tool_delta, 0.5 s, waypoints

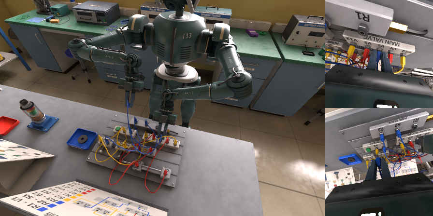R -157 543 513, -15 84 -52, 96 0 -27, 13. L 2 649 396, -18 74 -65, 96 0 -27, 13. Base. Camera 710, 1 74 67, 100 -1 0

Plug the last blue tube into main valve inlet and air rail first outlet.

R500500500500500500487 L499500500500500500510 B500500500
